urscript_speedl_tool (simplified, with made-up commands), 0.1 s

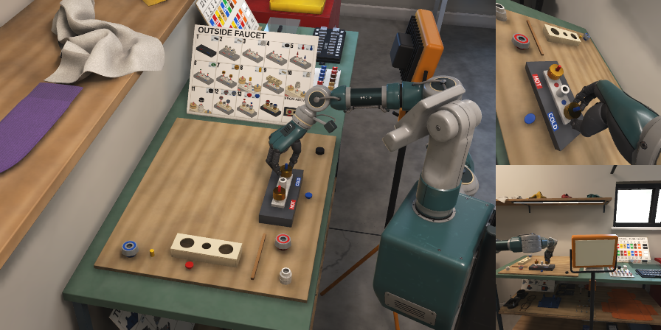R 102 1068 1395, 0 100 1, -91 0 -42, 23, tips 11 26 124, 23 68 125, 5 61 123, -10 43 56, -22 42 51. Base. Camera 1152, 0 60 80, 100 0 0

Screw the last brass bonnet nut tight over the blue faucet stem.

speedl(in_tool([0.000, 0.000, 0.000, 0.04, 0.02, 0.01]), a=5)
rq_move(189)
set_thumb([0.000, 0.000, 0.000])
set_index([-0.004, 0.014, -0.001])
set_middle([-0.001, 0.013, 0.004])
set_ring([0.000, 0.000, 0.000])
set_little([0.000, 0.000, 0.000])
set_base([0.000, 0.000, 0.00])
